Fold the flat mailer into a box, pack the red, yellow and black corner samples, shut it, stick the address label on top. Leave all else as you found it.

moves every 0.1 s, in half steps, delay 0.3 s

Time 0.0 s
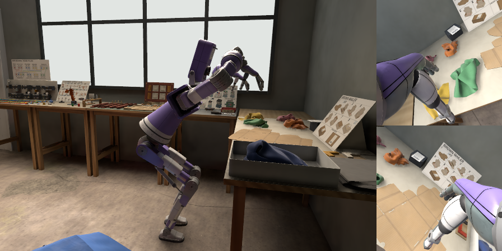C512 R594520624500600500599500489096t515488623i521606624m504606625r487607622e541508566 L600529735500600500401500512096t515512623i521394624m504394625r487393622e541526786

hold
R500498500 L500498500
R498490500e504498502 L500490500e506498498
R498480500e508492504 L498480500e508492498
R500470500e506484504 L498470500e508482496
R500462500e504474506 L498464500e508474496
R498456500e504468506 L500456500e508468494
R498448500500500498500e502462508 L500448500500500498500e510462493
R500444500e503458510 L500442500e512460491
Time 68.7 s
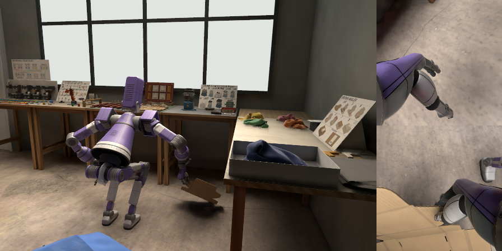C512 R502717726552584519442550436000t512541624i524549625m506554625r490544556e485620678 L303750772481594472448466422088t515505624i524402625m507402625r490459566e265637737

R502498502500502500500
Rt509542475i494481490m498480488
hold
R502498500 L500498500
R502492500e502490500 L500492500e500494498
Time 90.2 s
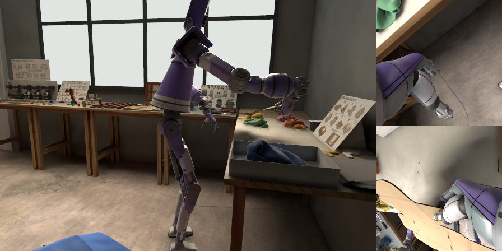C512 R622547589461511591522597498000t514541624i523551626m506553624r490544556e560510548 L542604731475597506406475521088t515505624i524402625m507402625r490459566e477503754

R498562502498502494500 L547414487497488488500
R498554500496502494500 L551418481497484488500
R500548500494502492500 L555422475497480488500
R500542500493504490500 L553432473497480488500
R498542500491504490500 L537456482500486492500
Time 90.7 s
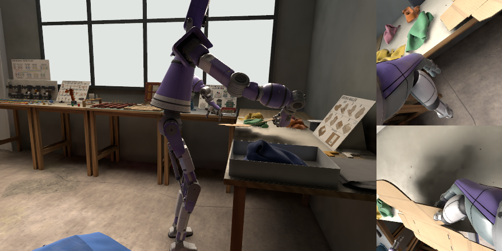C512 R622564590464514592527596495000t514541624i523551626m506553624r490544556e560515552 L553581729487599502402486516088t515505624i524402625m507402625r490459566e479489759

R498540500491504490500
R500532502491502488500
R500524502493502488500
R500522500491502488500
R498520498491502490500
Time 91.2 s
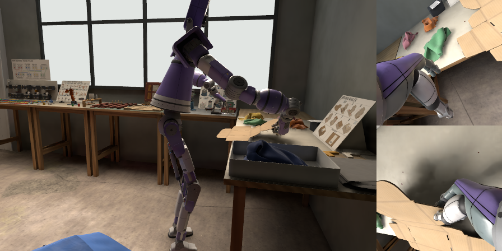C512 R622575590467523592534593488000t514541624i523551625m506553624r490544556e557518553 L562570725493600501400493505088t515505624i524402625m507402625r490459566e479492759

R498514500494502492500
R500504500
hold
hold
hold
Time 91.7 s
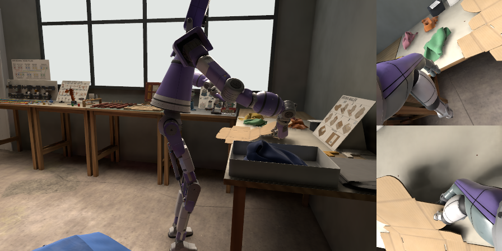C512 R622580590471532590542589482000t514541624i523552626m506553625r490544556e553521551 L562570725493600501400493505088t515505624i524402625m507402625r490459566e479492759

hold
hold
R502500498
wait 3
R498500500500498500500
R496500500500496500500
R496500500500494500500t506541475m499482489
R496500500500494500500
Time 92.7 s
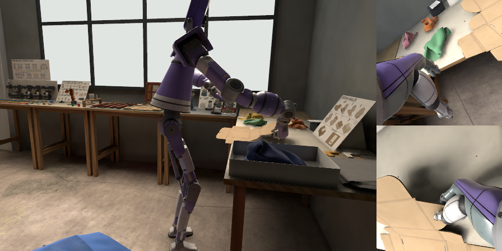C512 R622580589471532590542589482000t514541624i523552626m506553625r490544556e553520551 L562570725493600501400493505088t515505624i524402625m507402625r490459566e479492759

R498500500500494500500
hold
hold
hold
R500500500500496500500
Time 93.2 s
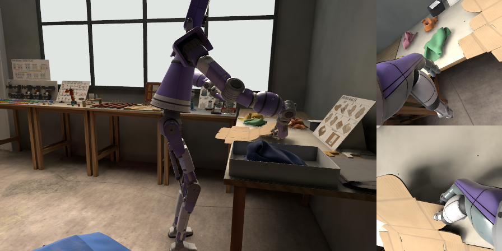C512 R621580589467531589542589484000t514541624i523552626m505553625r490544556e554520552 L562570725493600501400493505088t515505624i524402625m507402625r490459566e479492759

R500500500500492500500
hold
hold
hold
Rt504533483i496485493m500487492
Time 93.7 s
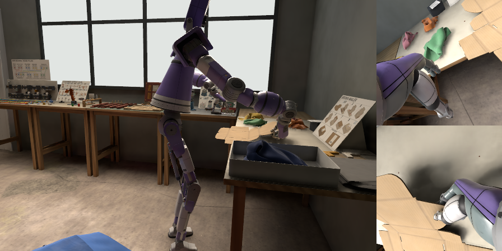C512 R621580589464531588543589486000t514541624i523552626m505553625r490544556e556519553 L562570725493600501400493505088t515505624i524402625m507402625r490459566e479492759

Rt501512496i499495498m500495498
Rt501499500i501500500m501500500
Rt501499500i502501500m501501500
Rt500499500i501502500m500502500
Rt500499499m500502499
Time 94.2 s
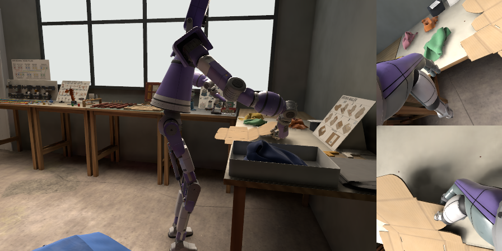C512 R621580589464531588543589486000t513540625i522553626m505554625r490544556e556519553 L562570725493600501400493505088t515505624i524402625m507402625r490459566e479492759

Rt500495499i500506500m500506500r500499501
Rt501490499i500510499m500511500r500498505
Rt501487500i500513500m501514501r500499505
Ri500510500m501509501r500499505
Ri500505500m501503500r500499505
